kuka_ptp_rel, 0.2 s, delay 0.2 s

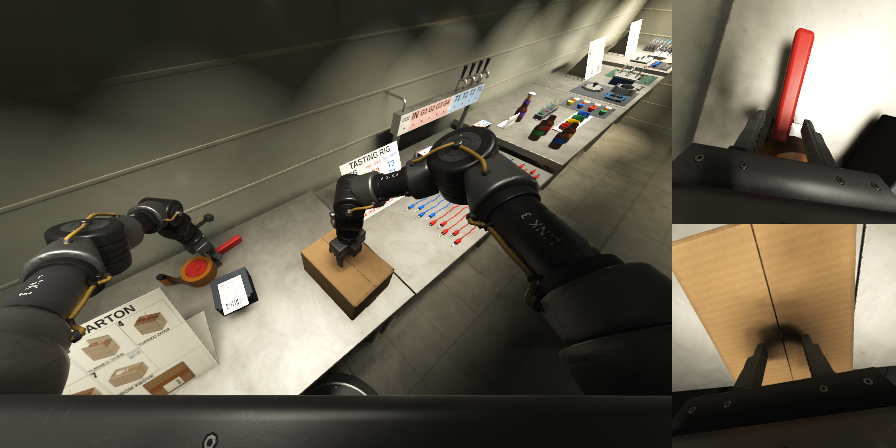R joints 89 -3 -125 79 -56 5 -49, 518 -35 142, 0 0 -100, 68 -74 0, 48. L joints 64 36 -98 34 -51 15 50, 605 475 42, 15 -14 -98, -68 -73 0, 50. Torso joints 874. Base. Head 0 50. Camera 126 0 786, 64 0 -77, 0 -100 0

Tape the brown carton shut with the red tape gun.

R: PTP_REL {A1 -0.02, A2 0.03, A3 -0.02, A4 -0.07, A5 0.04, A6 0.05, A7 -0.08}
R: GRIP(47.6)
L: PTP_REL {A1 -0.22, A2 -2.13, A3 -3.02, A4 -3.72, A5 1.10, A6 3.26, A7 0.90}
L: GRIP(2.2)
